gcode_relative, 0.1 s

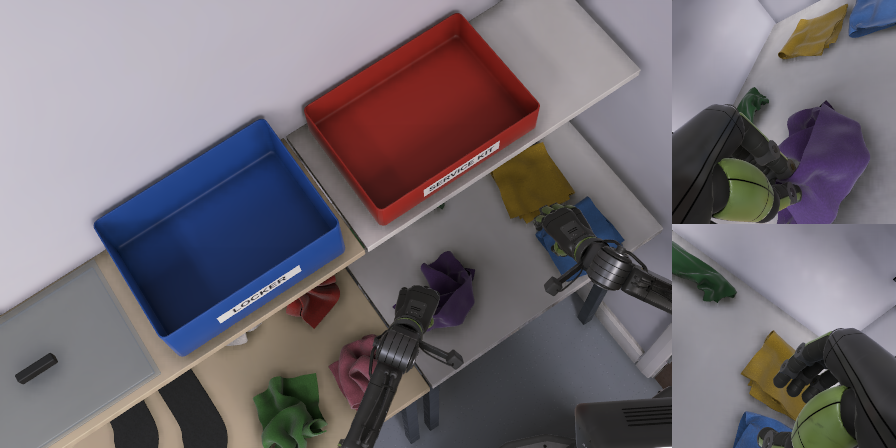R 480 -271 110, 24 -4 -97, 96 -10 24, 37, tips 15 21 125, 21 73 126, 4 73 125, -12 73 122, -28 75 109. L 495 18 93, 10 -12 -99, -60 79 -16, 0, tips 14 -39 125, 22 -49 125, 3 -48 126, -12 -47 122, -28 -49 109. Base. Camera 51 321 1932, 36 -13 -92, -55 -83 -10

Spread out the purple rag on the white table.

T1 G91 G1 X0.0 Y0.0 Z0.0 A0.0 B0.0 C0.0 S36.6
T2 G91 G1 X-0.2 Y-3.1 Z10.0 A-1.6 B-1.4 C1.3 S0.0
